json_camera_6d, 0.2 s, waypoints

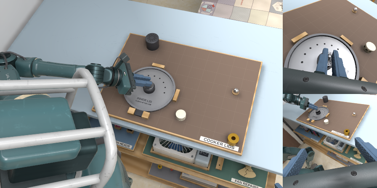R 268 245 712, -23 -41 88, 94 -34 9, 110. L 22 -46 1121, 85 9 52, 23 82 -53, 11. Base. Camera 1013, -10 -51 -85
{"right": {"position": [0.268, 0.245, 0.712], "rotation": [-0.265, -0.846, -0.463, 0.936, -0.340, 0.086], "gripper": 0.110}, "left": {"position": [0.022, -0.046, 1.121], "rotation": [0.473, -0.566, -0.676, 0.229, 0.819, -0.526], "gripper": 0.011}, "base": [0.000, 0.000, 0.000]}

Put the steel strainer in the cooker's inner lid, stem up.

{"right": {"position": [0.268, 0.245, 0.712], "rotation": [-0.265, -0.846, -0.463, 0.936, -0.340, 0.086], "gripper": 0.110}, "left": {"position": [0.022, -0.046, 1.124], "rotation": [0.473, -0.566, -0.676, 0.229, 0.819, -0.525], "gripper": 0.000}, "base": [0.000, 0.000, 0.000]}
